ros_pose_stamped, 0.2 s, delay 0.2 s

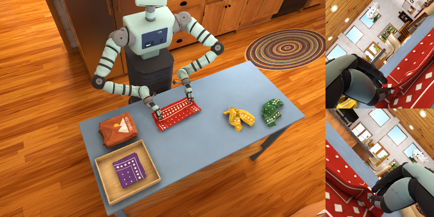R 514 -160 875, 57 9 -82, 81 13 58, 6, tips 13 32 103, 18 51 105, 4 52 105. L 476 94 876, 57 -7 -82, -81 10 -57, 7, tips 13 -31 103, 18 -51 105, 3 -51 104. Base. Camera 1203 -503 2098, -50 27 -82, 43 90 3
right_pose: {position: {x: 0.5137, y: -0.1599, z: 0.8754}, orientation: {x: 0.619, y: 0.725, z: 0.229, w: 0.197}}
right_gripper: {position: 0.0065}
right_thumb: {thumb_x: 0.0129, thumb_y: 0.0322, thumb_z: 0.1034}
right_index: {index_x: 0.0178, index_y: 0.0505, index_z: 0.1053}
right_middle: {middle_x: 0.0037, middle_y: 0.0522, middle_z: 0.1052}
left_pose: {position: {x: 0.4757, y: 0.0944, z: 0.8763}, orientation: {x: -0.633, y: 0.714, z: -0.225, w: 0.198}}
left_gripper: {position: 0.0070}
left_thumb: {thumb_x: 0.0130, thumb_y: -0.0314, thumb_z: 0.1031}
left_index: {index_x: 0.0176, index_y: -0.0507, index_z: 0.1050}
left_middle: {middle_x: 0.0032, middle_y: -0.0514, middle_z: 0.1044}
base: {forward: 0.0000, left: 0.0000, turn_left: 0.000}

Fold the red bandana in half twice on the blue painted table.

right_pose: {position: {x: 0.5058, y: -0.1598, z: 0.8815}, orientation: {x: 0.619, y: 0.725, z: 0.229, w: 0.197}}
right_gripper: {position: 0.0503}
right_thumb: {thumb_x: 0.0128, thumb_y: 0.0068, thumb_z: 0.1046}
right_index: {index_x: 0.0177, index_y: 0.0697, index_z: 0.1055}
right_middle: {middle_x: 0.0037, middle_y: 0.0702, middle_z: 0.1052}
left_pose: {position: {x: 0.4680, y: 0.0943, z: 0.8819}, orientation: {x: -0.633, y: 0.714, z: -0.225, w: 0.198}}
left_gripper: {position: 0.0499}
left_thumb: {thumb_x: 0.0125, thumb_y: -0.0071, thumb_z: 0.1047}
left_index: {index_x: 0.0174, index_y: -0.0707, index_z: 0.1056}
left_middle: {middle_x: 0.0032, middle_y: -0.0699, middle_z: 0.1057}
